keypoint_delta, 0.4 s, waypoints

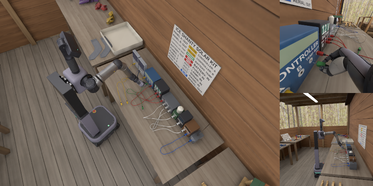R 80 1491 1009, 62 71 32, 45 0 -89, 4, tips 11 27 104, 14 48 106, 6 38 52, -8 36 47. Base. Camera 2340, 1 86 52, 100 -1 0

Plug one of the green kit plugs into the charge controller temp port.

R502500509513497484506498491t503512497i502488495m500499501r500500500 B499500500
